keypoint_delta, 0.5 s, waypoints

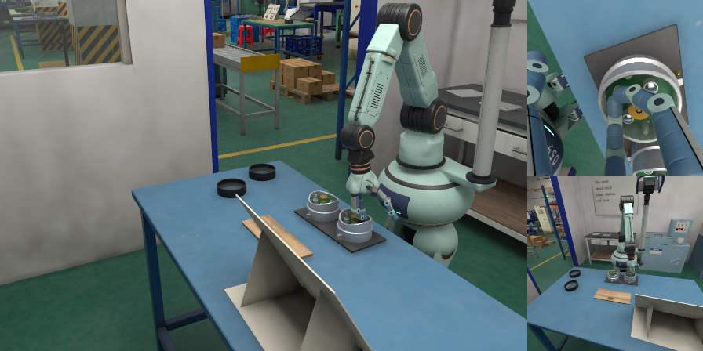R 304 673 1252, 16 99 -6, -93 17 32, 49, tips 0 -85 146, 6 3 145, -5 3 145. Base. Camera 749, 0 39 92, 100 0 0

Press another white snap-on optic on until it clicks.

R495486495476498454505500515t500500500i500500500m500501500 B500500500
